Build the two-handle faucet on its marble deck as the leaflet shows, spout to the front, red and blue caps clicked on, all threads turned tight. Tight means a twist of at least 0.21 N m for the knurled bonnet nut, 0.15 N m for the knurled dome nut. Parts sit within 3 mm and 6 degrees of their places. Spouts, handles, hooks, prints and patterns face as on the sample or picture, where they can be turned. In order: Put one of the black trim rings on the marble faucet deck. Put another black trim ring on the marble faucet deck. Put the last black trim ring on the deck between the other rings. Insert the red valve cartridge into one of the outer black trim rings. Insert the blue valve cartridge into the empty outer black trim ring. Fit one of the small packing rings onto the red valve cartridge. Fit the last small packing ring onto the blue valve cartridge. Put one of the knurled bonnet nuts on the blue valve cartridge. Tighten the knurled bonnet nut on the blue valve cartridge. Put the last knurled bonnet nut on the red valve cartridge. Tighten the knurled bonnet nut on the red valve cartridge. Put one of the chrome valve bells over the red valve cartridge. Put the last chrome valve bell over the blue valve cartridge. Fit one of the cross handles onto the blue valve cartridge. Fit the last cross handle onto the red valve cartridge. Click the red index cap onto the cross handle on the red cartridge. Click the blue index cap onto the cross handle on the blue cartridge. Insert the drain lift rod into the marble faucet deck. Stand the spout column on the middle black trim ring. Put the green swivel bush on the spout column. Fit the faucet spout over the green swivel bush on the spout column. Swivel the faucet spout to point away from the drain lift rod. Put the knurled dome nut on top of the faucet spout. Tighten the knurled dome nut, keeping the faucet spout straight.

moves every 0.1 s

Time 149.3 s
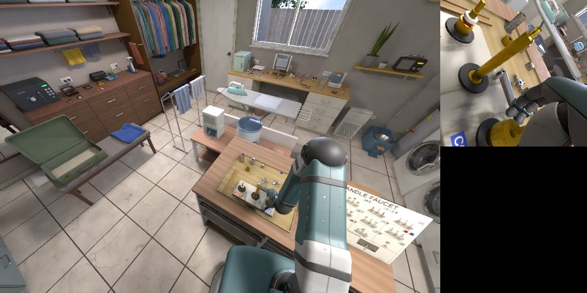C545 R573717343520598500500500600047t515516624i524578625m506578626e566576313

R498500499501486490500
R498500499501486489500
R498501499501487490500
R498501499501492494500
hold
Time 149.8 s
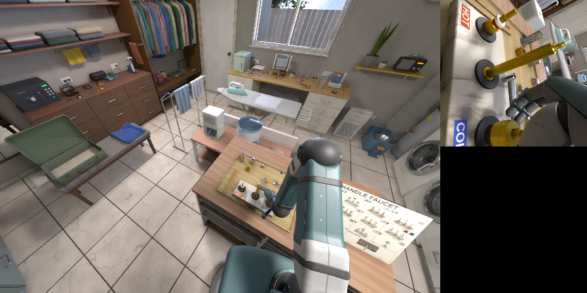C545 R573717343534594507480500598047t515516624i524578625m506578626e565578314

hold
R500500500500500500500
Rt500505500i500495500m500495500
hold
Ri500495500m500495500
Rt500504500i500495500m500495500
Ri500495500m500495500
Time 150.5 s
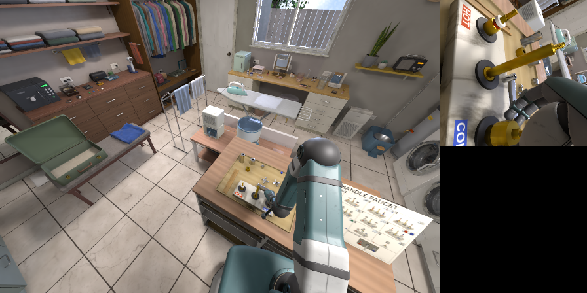C545 R573717343534594507480500598036t515521624i524572625m506572626e564578315

Rt500504500i500495500m500495500
Rt500504500i500495500m500494500
Rt500499500i500495500m500499500
R501500499t500501500i499500500m500498499
Rt500510498i499497499m500495498
R500500499t501520495i498492497m500490496
Rt502525492i498487496m499487495
Rt502523493m499487495
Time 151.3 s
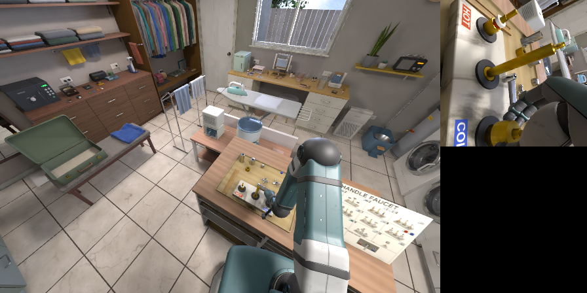C545 R572717343534594507480500598026t515526624i524566625m506568625e564578314

Rt502523493m499486495
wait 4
R501499500500501501500
R501499500499506505500
R502499500499511509500
R503499500499513510500
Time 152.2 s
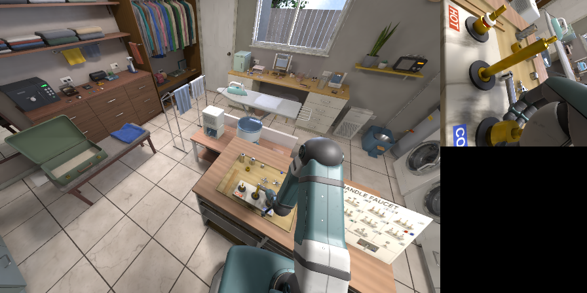C545 R573717343526596503491500600026t515526624i524566625m505567625e565577314

R502499500499513510500
R502499500500514510500
R503499500501514510500
R502499500501514510500
R502499500501514510500
